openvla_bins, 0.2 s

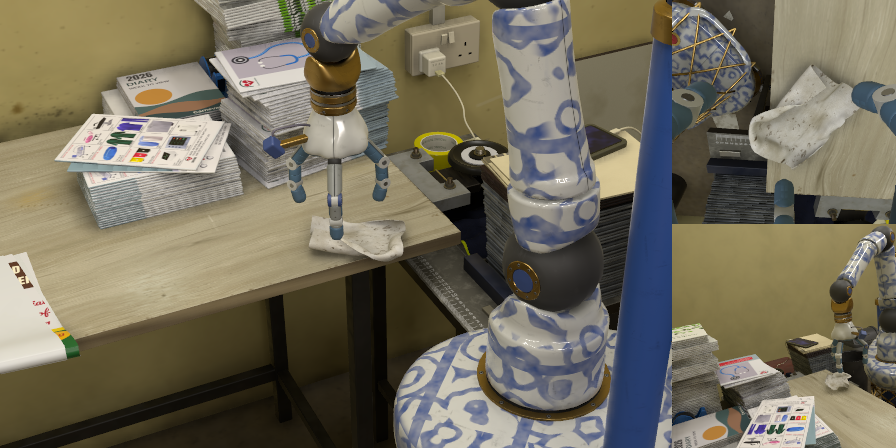R 3 -26 1522, 4 84 54, 3 -54 84, 108, tips 0 -62 146, 54 31 147, -54 31 146. Camera 1648, -4 -84 -54

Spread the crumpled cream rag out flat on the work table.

128 128 128 128 128 128 123 128 145 128 114 120 128 142 120 128
